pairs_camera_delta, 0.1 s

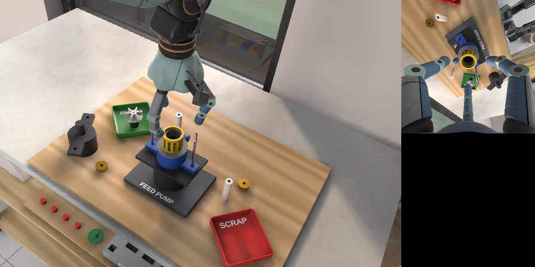R -50 -33 696, -8 69 72, -100 -9 -3, 76, tips 0 -46 146, 40 23 146, -40 23 146. Camera 689, 9 -70 -71

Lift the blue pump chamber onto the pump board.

position x=+0 y=+3 z=+3 rotation rx=-0.1 ry=-0.1 rz=-0.1 grip=+1 thumb thumb_x=+0 thumb_y=+0 thumb_z=+0 index index_x=+0 index_y=+0 index_z=+0 middle middle_x=+0 middle_y=+0 middle_z=+0
